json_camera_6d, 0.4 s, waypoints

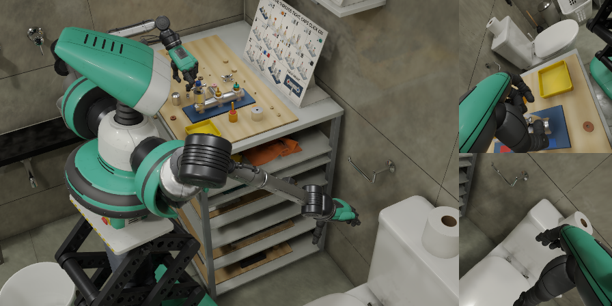R 272 203 1428, 4 74 67, 78 -44 45, 96, tips 15 -12 123, 21 106 124, 4 106 125, -13 107 122, -28 104 102. L -159 -235 1859, 3 75 67, -68 -48 56, 18, tips 17 -23 106, 17 -70 108, 6 -44 74, -10 -40 64, -22 -40 57. Base. Camera 2045, -4 -75 -67
{"right": {"position": [0.272, 0.203, 1.428], "rotation": [-0.630, -0.500, 0.594, 0.775, -0.444, 0.449], "gripper": 0.096, "thumb": [0.015, -0.012, 0.123], "index": [0.021, 0.106, 0.124], "middle": [0.004, 0.106, 0.125], "ring": [-0.013, 0.107, 0.122], "little": [-0.028, 0.104, 0.102]}, "left": {"position": [-0.159, -0.235, 1.859], "rotation": [-0.737, 0.467, -0.489, -0.675, -0.475, 0.564], "gripper": 0.018, "thumb": [0.017, -0.023, 0.106], "index": [0.017, -0.070, 0.108], "middle": [0.006, -0.044, 0.074], "ring": [-0.010, -0.040, 0.064], "little": [-0.022, -0.040, 0.057]}, "base": [0.000, 0.000, 0.000]}

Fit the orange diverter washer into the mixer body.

{"right": {"position": [0.272, 0.203, 1.428], "rotation": [-0.630, -0.500, 0.594, 0.775, -0.446, 0.447], "gripper": 0.096, "thumb": [0.015, -0.012, 0.123], "index": [0.021, 0.106, 0.124], "middle": [0.004, 0.106, 0.125], "ring": [-0.013, 0.107, 0.122], "little": [-0.028, 0.104, 0.102]}, "left": {"position": [-0.080, -0.251, 1.863], "rotation": [-0.380, 0.627, -0.680, -0.924, -0.234, 0.301], "gripper": 0.018, "thumb": [0.016, -0.023, 0.106], "index": [0.017, -0.070, 0.108], "middle": [0.006, -0.044, 0.074], "ring": [-0.010, -0.040, 0.065], "little": [-0.022, -0.039, 0.059]}, "base": [0.000, 0.000, 0.000]}
